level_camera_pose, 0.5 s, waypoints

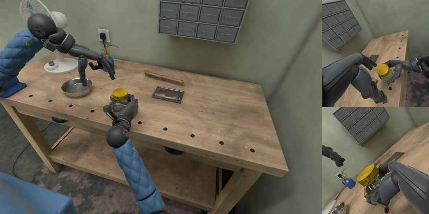R -153 452 566, -59 22 77, 79 0 61, 59, tips 17 10 124, 27 85 125, 6 86 124, -16 89 121. L -219 334 550, 14 98 -11, -88 8 -47, 86, tips 17 5 123, 28 -98 125, 6 -98 125, -13 -40 67. Camera 544, 3 64 77, 100 -5 0
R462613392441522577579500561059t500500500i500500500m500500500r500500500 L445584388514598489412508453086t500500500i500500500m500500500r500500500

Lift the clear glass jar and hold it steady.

R447614390434523572574500567044t504535492i499482499m500489499r500494500 L448590391500600500407500464085
